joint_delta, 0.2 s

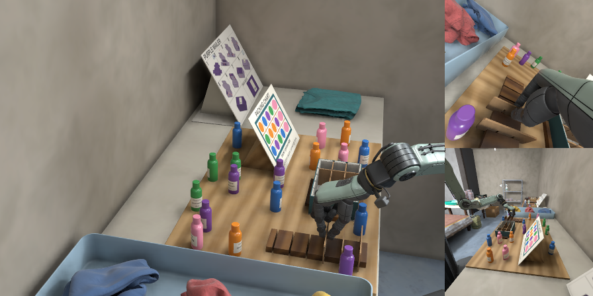R joints -8 8 94 -34 -77 55, 625 -28 72, 7 -5 -100, 68 -72 9, 0, tips 20 45 149, 22 64 151, 8 52 89, -13 48 79. Torso joints 718. Base. Camera 1314 937 908, -35 -82 -46, -92 39 0

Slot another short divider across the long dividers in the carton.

R501503544504464467500t501513495i502487495m500499496r500500496 B500500500
